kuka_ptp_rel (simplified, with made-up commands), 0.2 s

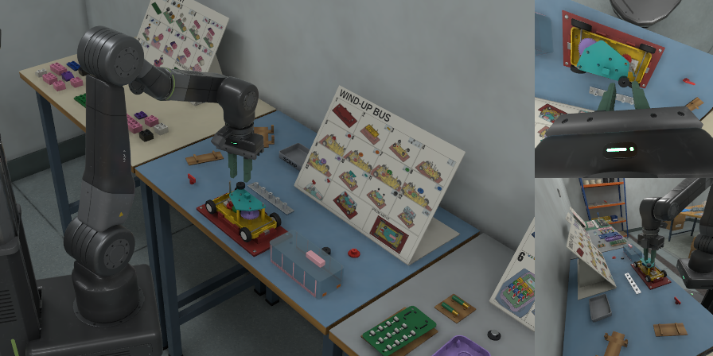R joints -37 19 95 0 65 -11, 420 192 921, 0 0 -100, -75 66 0, 29. Torso joints 337. Base. Camera 130 -1336 1980, 19 80 -57, 97 -23 0

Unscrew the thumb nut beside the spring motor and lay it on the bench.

PTP_REL {A1 0.07, A2 0.01, A3 0.09, A4 -0.04, A5 -0.07, A6 23.33}
